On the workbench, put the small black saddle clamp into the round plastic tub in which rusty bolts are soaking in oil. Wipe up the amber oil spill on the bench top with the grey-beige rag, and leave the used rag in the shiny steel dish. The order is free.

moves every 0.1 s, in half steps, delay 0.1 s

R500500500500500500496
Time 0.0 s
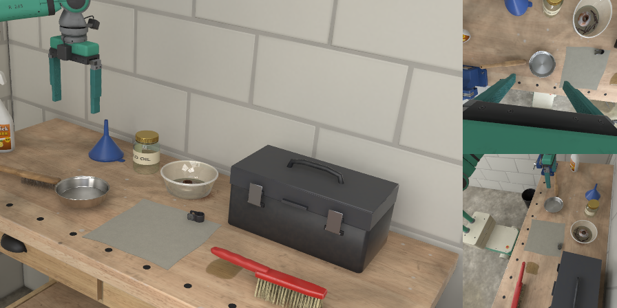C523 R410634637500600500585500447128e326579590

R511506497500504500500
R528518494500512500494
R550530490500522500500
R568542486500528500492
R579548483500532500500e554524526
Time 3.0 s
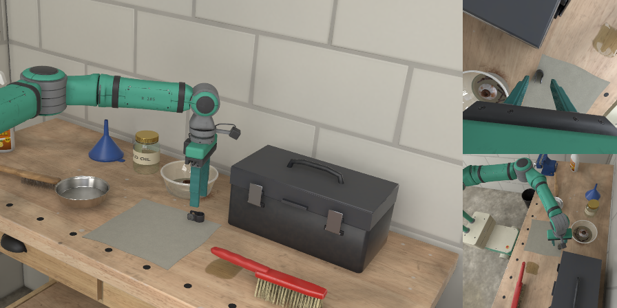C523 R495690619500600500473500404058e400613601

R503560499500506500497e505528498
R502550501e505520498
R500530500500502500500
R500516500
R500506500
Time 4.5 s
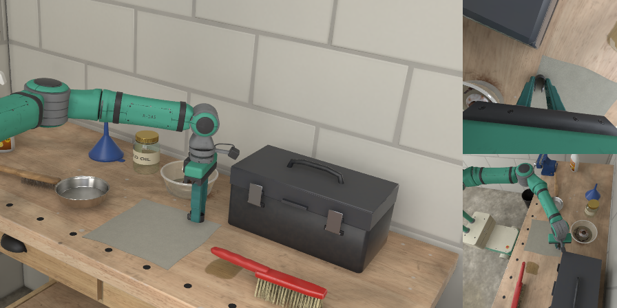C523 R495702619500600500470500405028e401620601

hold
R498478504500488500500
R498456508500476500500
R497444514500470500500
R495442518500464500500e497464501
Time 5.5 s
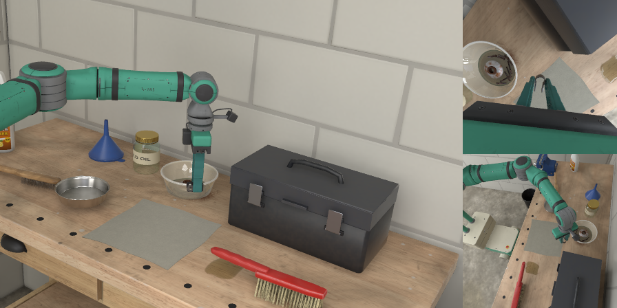C523 R493683628500600500518500402028e399611601

R487478550502464501500e506484497
R487486554502464501500e508486498
R485494558500462500500e511496497
R482502563500462500500e514502496
R482504563502464501500
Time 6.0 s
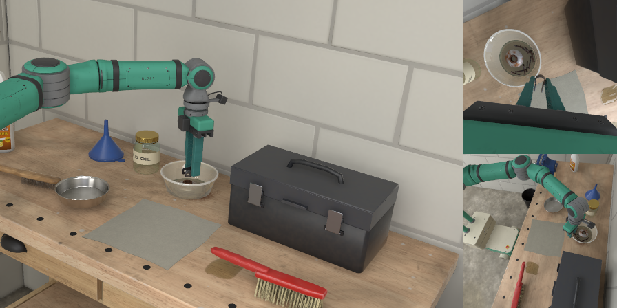C523 R488679643500600499552499415028e401608600

R483504561502466501500
R485504558503468499500
R490502540503478499500
R494500524502488501500
R497500510
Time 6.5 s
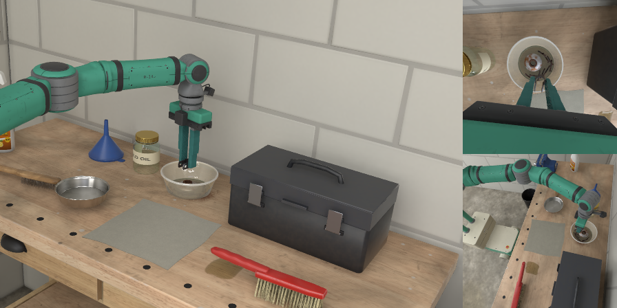C523 R485680657500600500573500432028e407610599

R499500502
hold
hold
R500520500
R500540500
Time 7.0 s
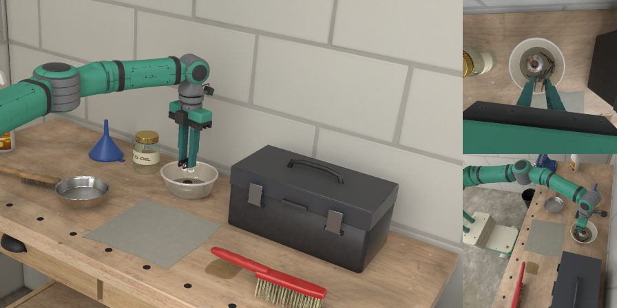C523 R484680658500600500574500433028e408610598

R500556500
R500560500e500528500
R502554501e501524498
R500542500e501520498
R500528500
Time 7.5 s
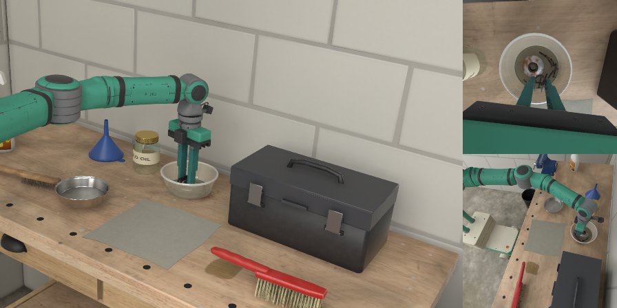C523 R485695658500600500574500433028e409617598

R500518500500500500512
hold
R500502500
hold
hold
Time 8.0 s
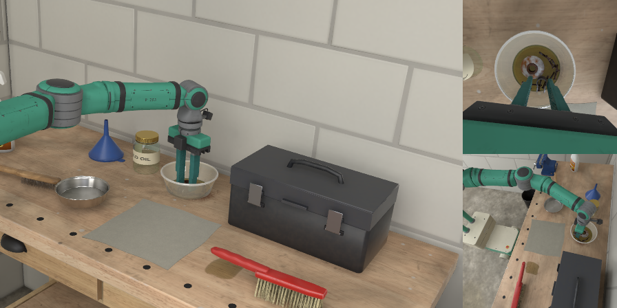C523 R485699658500600500574500433040e409619598

hold
R500478500500498500500
R500452500500496500500
R498424499500494500500
R498410495498494499504
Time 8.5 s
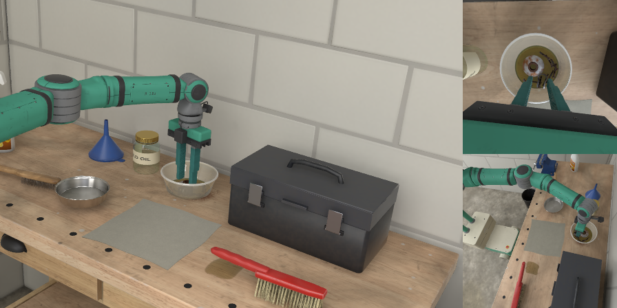C523 R484691658500600500575500434040e408617598

R494418477498492499500e470450509
R488440455500492500512
R478468430500492500500
R474494407498492499510e417488520
R470508398497492501500e422492515
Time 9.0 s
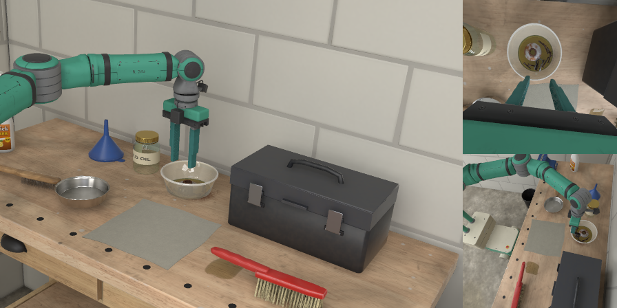C523 R481675645500600501580500440064e396606602

R468514395497492501509e433498512
R469518395497492501500e441502509
R471522396497492501510e452506506
R472536399497492501500e460514504
R474548409496492500506e469522504
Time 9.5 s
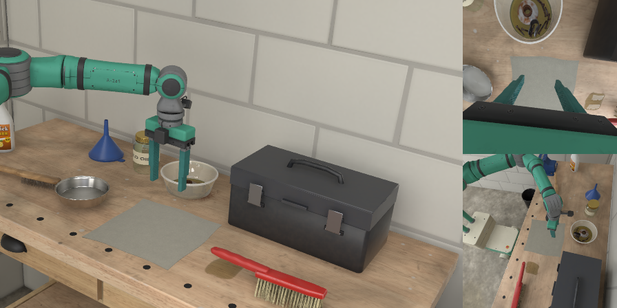C523 R473680617500600502584501447083e378605605

R479550428496492500500e478524502
R485544447
R491532466497498501500
R496518482
R499508493500498500500
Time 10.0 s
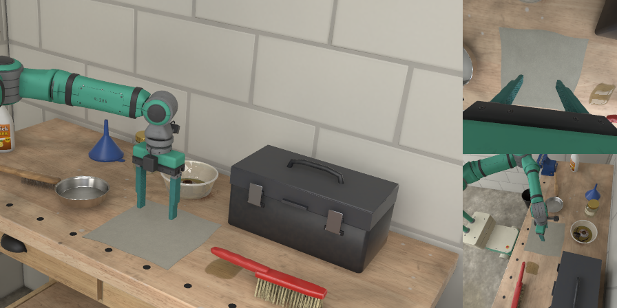C523 R469691602500600500587500451089e372610605

hold
hold
hold
R500516500
R500532500
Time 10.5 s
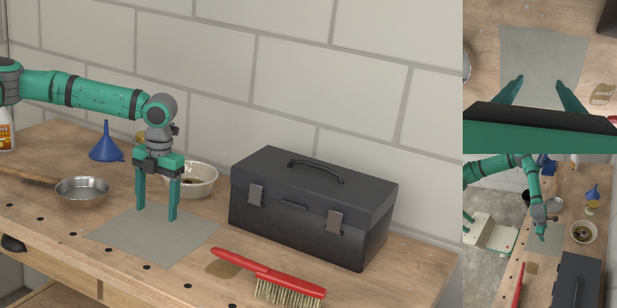C523 R469692601500600500587500451089e372611605

R500542500
R499544502e502520501
R502534501
R500524500
R500518500
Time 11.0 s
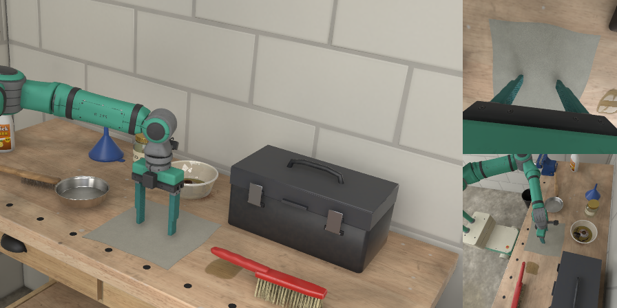C523 R468702601500600500587500452089e373616605

R500512500
R503506499
R503506499500500500490
R501506498500500500490
R498506499500500500490
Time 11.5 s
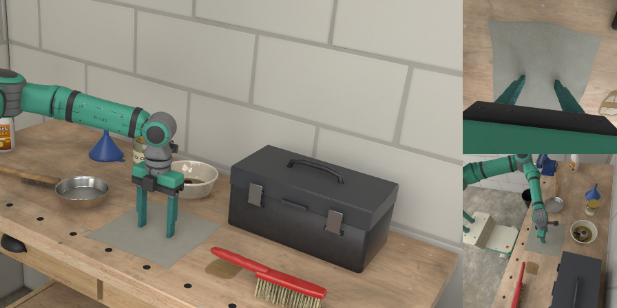C523 R469704601500600500587500451079e373618605

R500506500500500500490
R499506502500500500490
R499506502500500500490
R498506499500500500490
R498506499500500500490
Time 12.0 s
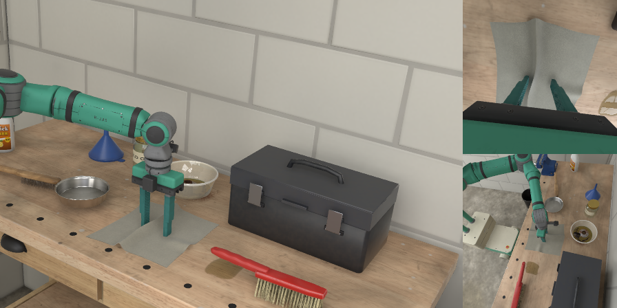C523 R469704601500600500587500451059e373618605

R500506500500500500490
hold
hold
hold
R498506499500500500490
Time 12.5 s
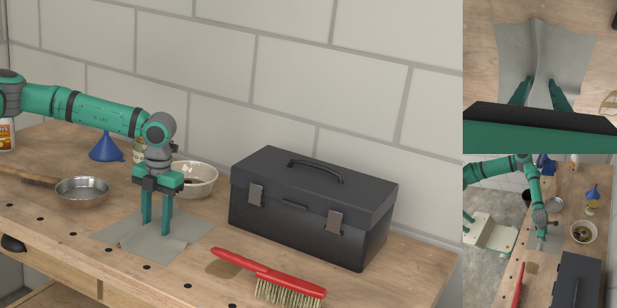C523 R469704601500600500587500451049e373618605

R498506499500500500490
R500506500500500500490
R500506500499500502490
R500506500500500500490
R500506500500500500490
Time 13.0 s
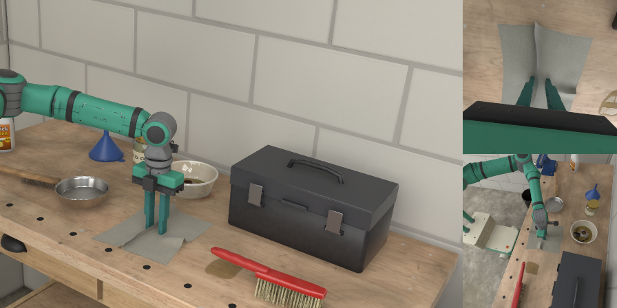C523 R469704601500600500587500451027e373618605

R498506499500500500490
R498506499500500500490
R499506497500500500495
R500506500500500500495
hold
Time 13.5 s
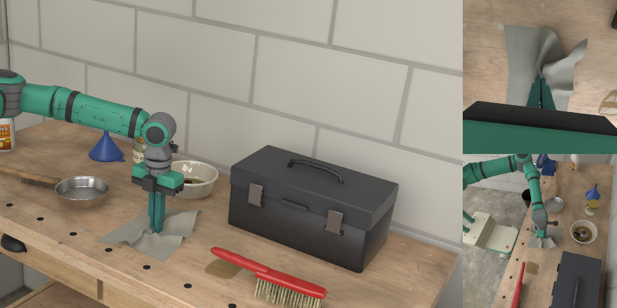C523 R469704601500600500587500451003e373618605

hold
R499506502
hold
hold
R500506500
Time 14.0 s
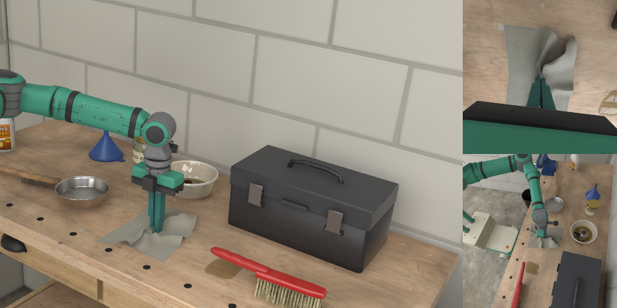C523 R469704601500600500587500451003e373618605

hold
hold
hold
hold
hold
